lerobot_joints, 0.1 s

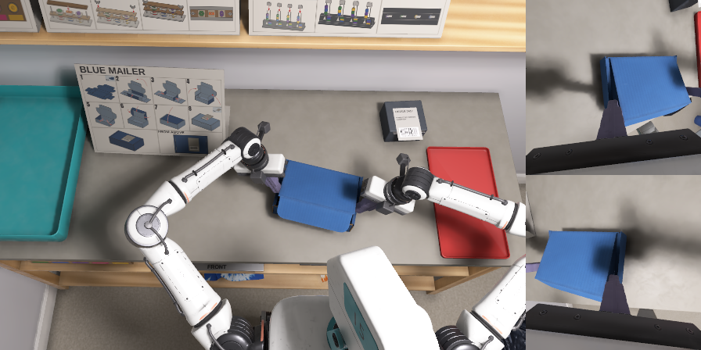R joints 118 41 -110 112 113 -63 81, 429 -81 908, 7 32 -94, -27 -91 -33, 0. L joints 118 42 -116 93 127 -72 33, 479 155 910, -6 -33 -94, -13 -93 33, 0. Torso joints 257. Base. Camera 8 183 2127, 39 1 -92, 4 -100 1
{"right_j1.pos": 117.6, "right_j2.pos": 40.8, "right_j3.pos": -109.9, "right_j4.pos": 112.0, "right_j5.pos": 112.8, "right_j6.pos": -62.6, "right_j7.pos": 81.3, "right_grip.pos": 0, "left_j1.pos": 117.7, "left_j2.pos": 42.0, "left_j3.pos": -116.3, "left_j4.pos": 92.6, "left_j5.pos": 126.8, "left_j6.pos": -72.2, "left_j7.pos": 32.9, "left_grip.pos": 0, "t1.pos": 257.2, "forward.pos": 0.0, "left.pos": 0.0, "turn_left.pos": 0.0}

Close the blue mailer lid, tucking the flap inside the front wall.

{"right_j1.pos": 118.6, "right_j2.pos": 44.8, "right_j3.pos": -108.9, "right_j4.pos": 113.9, "right_j5.pos": 114.0, "right_j6.pos": -64.7, "right_j7.pos": 79.2, "right_grip.pos": 0, "left_j1.pos": 116.4, "left_j2.pos": 42.1, "left_j3.pos": -115.2, "left_j4.pos": 87.8, "left_j5.pos": 127.6, "left_j6.pos": -75.2, "left_j7.pos": 29.0, "left_grip.pos": 0, "t1.pos": 257.5, "forward.pos": -0.1, "left.pos": 0.0, "turn_left.pos": 0.0}
